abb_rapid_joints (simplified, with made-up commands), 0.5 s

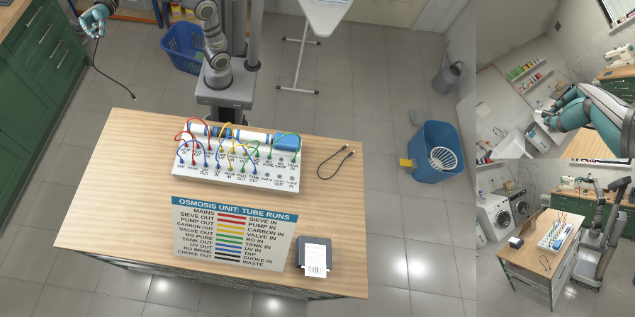R joints 58 2 -4 70 74 63 20, 426 -269 588, 82 56 -11, 56 -83 0, 2, tips 13 29 105, 13 50 106, 6 38 52. Torso joints 564. Base. Camera 1065 216 1191, -45 -4 -89, -14 99 2
MoveAbsJ [58.3,1.6,-3.9,70.2,74.3,62.9,19.9], v10, fine, tool0;
g_MoveTo 2.3;
Set_thumb [13.5,28.8,104.8];
Set_index [13.0,49.8,105.8];
Set_middle [5.6,37.6,52.4];
Set_torso [564.2];
Set_base [0.0,0.0,0.0];

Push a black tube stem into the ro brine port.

MoveAbsJ [58.3,1.5,-3.9,70.2,74.2,62.8,19.9], v10, fine, tool0;
g_MoveTo 0.0;
Set_thumb [14.3,40.9,100.6];
Set_index [15.0,36.8,101.1];
Set_middle [5.6,37.4,52.3];
Set_base [0.0,0.7,0.0];
